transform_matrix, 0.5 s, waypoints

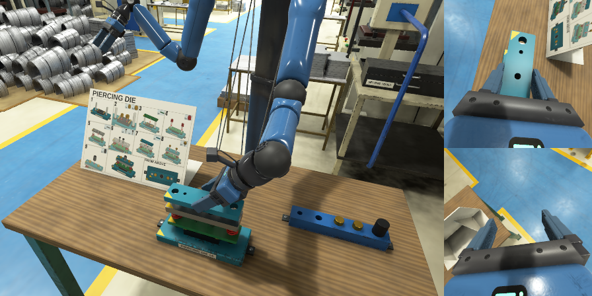R 404 -529 353, 70 -16 -70, -23 -97 0, 94. L 621 274 164, 26 -64 -72, -93 -38 0, 56. Base. Camera 960 608 650, -63 -52 -57, -65 76 3
right matrix: 0.678 -0.225 0.700 0.404 -0.157 -0.974 -0.161 -0.529 0.719 -0.001 -0.696 0.353; gripper: 0.094
left matrix: 0.274 -0.926 0.260 0.621 -0.671 -0.378 -0.638 0.274 0.689 0.000 -0.724 0.164; gripper: 0.056
base: 0.000 0.000 0.000

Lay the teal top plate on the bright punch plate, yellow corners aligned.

right matrix: 0.678 -0.223 0.700 0.403 -0.152 -0.975 -0.163 -0.530 0.719 0.004 -0.695 0.352
left matrix: 0.271 -0.926 0.263 0.620 -0.668 -0.378 -0.641 0.273 0.693 -0.002 -0.721 0.162; gripper: 0.046
base: 0.000 0.000 0.001
